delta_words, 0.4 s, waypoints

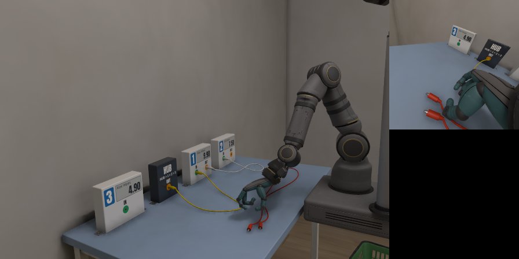R 159 445 931, -17 90 -41, -93 0 38, 14, tips 14 21 91, 14 58 92, 6 36 62. Base. Camera 489, -1 18 98, 100 5 0

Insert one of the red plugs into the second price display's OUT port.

R right 1 down 1 near 4 tipaway 0 close 1t500500500i500501500m500500499 B500500500
